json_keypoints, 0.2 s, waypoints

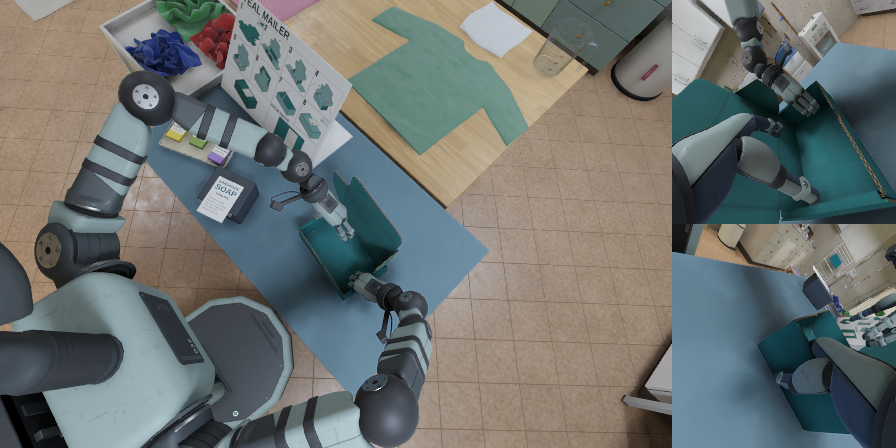R 492 -140 875, 0 4 -100, -23 97 4, 4, tips 11 42 102, 17 60 105, 4 57 103, -10 55 101. L 515 28 976, 3 -10 -99, -27 96 -10, 81, tips 12 9 104, 20 -88 105, 5 -88 105, -9 -34 56. Base. Camera 310 -179 1814, 25 23 -94, 79 -61 6
{"right": {"points": [491.1, -145.1, 994.7, 494.4, -152.1, 874.3, 489.0, -128.9, 875.2], "thumb": [10.8, 42.4, 102.5], "index": [16.8, 60.3, 104.6], "middle": [3.8, 57.3, 103.3], "ring": [-10.2, 55.1, 101.3]}, "left": {"points": [511.2, 39.5, 1095.4, 500.8, 75.6, 970.8, 528.4, -20.6, 981.2], "thumb": [12.5, 9.4, 103.6], "index": [19.7, -87.9, 104.7], "middle": [4.9, -87.9, 105.3], "ring": [-8.7, -33.6, 55.9]}, "base": [0.0, 0.0, 0.000]}

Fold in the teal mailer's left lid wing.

{"right": {"points": [489.7, -145.4, 982.7, 490.8, -151.7, 862.4, 486.2, -132.3, 863.1], "thumb": [11.9, 67.3, 86.5], "index": [17.0, 41.2, 98.7], "middle": [3.3, 51.6, 102.5], "ring": [-10.2, 54.3, 101.2]}, "left": {"points": [516.2, 89.1, 1099.7, 504.9, 114.0, 975.2, 541.2, 36.7, 986.2], "thumb": [12.5, -1.4, 104.1], "index": [19.7, -77.0, 105.3], "middle": [4.9, -77.2, 105.3], "ring": [-8.6, -33.3, 56.0]}}
